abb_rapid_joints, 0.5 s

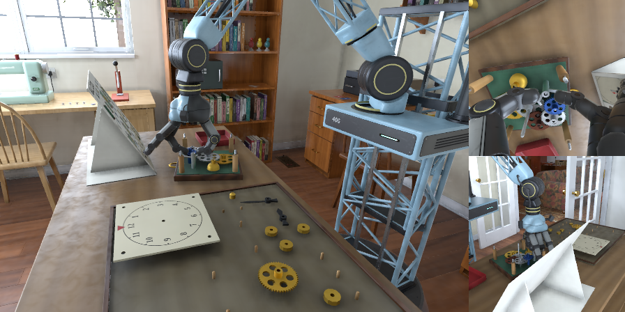R joints 36 36 31 110 -27 42 44, 652 -123 66, 0 0 -100, 84 -54 0, 23, tips 0 -24 158, 30 125 157, 0 22 160, -30 125 157. Torso joints 475. Base. Camera 912 663 396, -42 -83 -38, -89 45 2
MoveAbsJ [35.9,36.3,31.2,110.2,-27.3,41.7,44.0], vmax, fine, tool0;
g_MoveTo 23.1;
Set_thumb [0.0,-24.3,157.8];
Set_index [30.3,124.5,157.0];
Set_middle [0.0,22.1,159.9];
Set_ring [-30.3,124.7,156.8];
Set_torso [475.4];
Set_base [0.0,0.0,0.0];

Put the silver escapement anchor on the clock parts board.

MoveAbsJ [35.9,36.3,31.2,110.3,-27.4,41.4,44.1], vmax, fine, tool0;
g_MoveTo 11.9;
Set_thumb [0.0,-18.2,157.8];
Set_index [30.3,124.5,156.7];
Set_middle [0.0,17.1,159.9];
Set_ring [-30.3,124.2,156.9];
